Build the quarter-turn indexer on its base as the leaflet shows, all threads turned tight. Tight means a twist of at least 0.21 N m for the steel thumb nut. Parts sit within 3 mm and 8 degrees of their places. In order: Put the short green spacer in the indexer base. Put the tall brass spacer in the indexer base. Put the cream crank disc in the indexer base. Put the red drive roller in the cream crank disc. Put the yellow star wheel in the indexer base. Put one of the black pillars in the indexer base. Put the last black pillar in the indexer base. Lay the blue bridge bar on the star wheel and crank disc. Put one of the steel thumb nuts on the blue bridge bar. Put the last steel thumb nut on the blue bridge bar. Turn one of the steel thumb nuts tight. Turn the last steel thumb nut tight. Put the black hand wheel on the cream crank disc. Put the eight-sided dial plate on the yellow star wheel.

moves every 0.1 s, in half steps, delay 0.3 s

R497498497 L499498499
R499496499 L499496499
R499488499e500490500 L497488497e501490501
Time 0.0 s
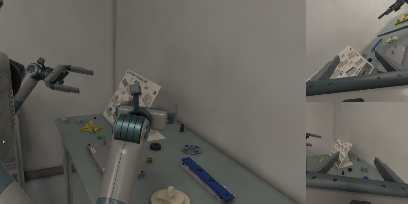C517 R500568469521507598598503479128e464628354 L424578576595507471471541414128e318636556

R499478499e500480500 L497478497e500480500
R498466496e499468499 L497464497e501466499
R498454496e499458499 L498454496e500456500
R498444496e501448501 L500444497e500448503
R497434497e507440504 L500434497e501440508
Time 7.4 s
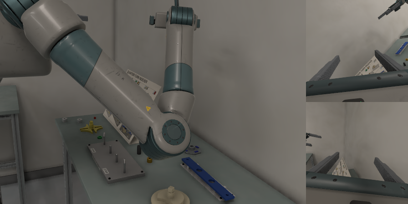C517 R514508527497507600600503502128e505568406 L416518613600507494491541409128e317575569

L536516488524510502500
L541520486528510501500
L549522482531512501500
L553524478535514502500
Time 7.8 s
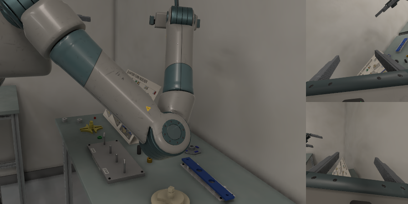C517 R514508527497507600600503502128e505568406 L419520613599509491488548413128e319576571

L559526475541518503500
L563528471545520501500
L569532468550522500500
L570534464554522499500
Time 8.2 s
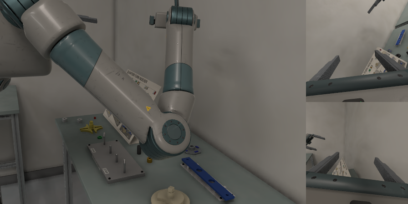C517 R514508527497507600600503502128e505568406 L428524610598511486482563424128e324577574

L573534458557526499500
L575534454561528498500
L577536450565530496500
L575538446568532494500
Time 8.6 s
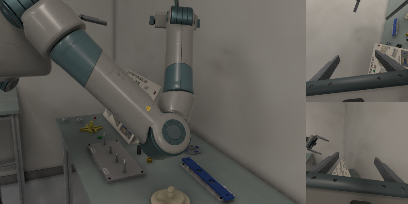C517 R514508527497507600600503502128e505568406 L441530605596518477473584452128e333579581

L574540441571536494500
L571542439574538491500
L568544436577542491500
L567546434580544488500
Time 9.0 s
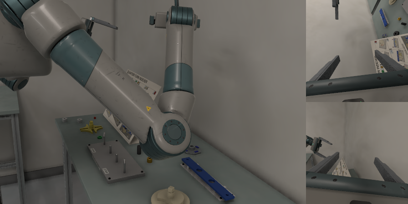C517 R514508527497507600600503502128e505568406 L455537596591526468470595493128e342578588

L563546433581546487500
L557548432583550486500
L550550434584552484500
L544554436585556483500
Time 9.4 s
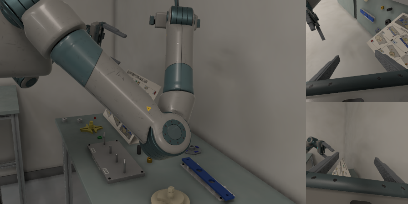C517 R514508527497507600600503502128e505568406 L467545586584537460481589542128e351576596

L539556439584558481500
L533556442584560481500
L527558447584562481500
L521558450583564483500
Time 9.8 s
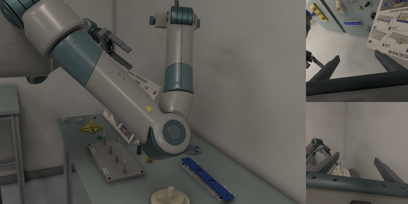C517 R514508527497507600600503502128e505568406 L476554575575551457508557582128e360572603

L514558457581566481500e547468535
L510558464580568483500e544464535
L505560470578568484500e541462535
L501560477577570485500e540462534
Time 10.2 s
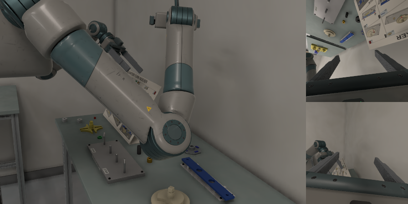C517 R514508527497507600600503502128e505568406 L481564566565564459545510589128e369568609

L495558483574570488500e537464531
L490556490571570488500e533464529
L486554497568568491500e529464528
L486552502567568492500e527464526
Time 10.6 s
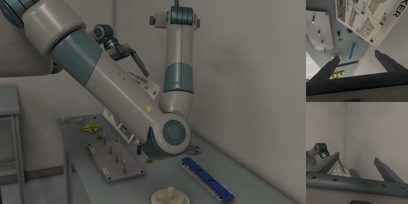C517 R514508527497507600600503502128e505568406 L483574561558574466572472563128e374563614

L483550508564568495500e526462525
L480548511560566496500e522464523
L478544515558564498500e518464522
L477540516554562499500e516466520
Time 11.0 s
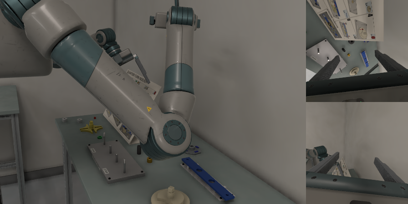C517 R514508527497507600600503502128e505568406 L481585561550584478586450506128e380555620

L477536519551558502500e515468519
L477534522547556503500e512470516
L477530522544552503500e511472514
L478528523541548503500e510474513
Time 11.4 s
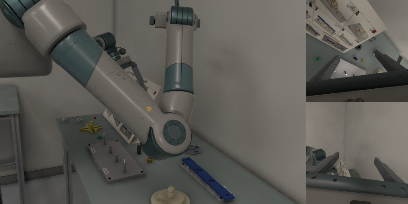C517 R514508527497507600600503502128e505568406 L478592563546588488580453462128e382550622

L478524523537546504500e508474512
L480522522535542505500e508476512
L481518521531538507500e505480511
L481516518527532505500e505482509
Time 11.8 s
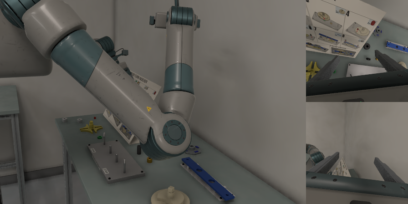C517 R514508527497507600600503502128e505568406 L474598568542591500560472425128e384544626

L483512516524528505500e504486507
L484510515520524503500e503486506
L487508512515520505500e503488506
L490506510513516505500e504490504
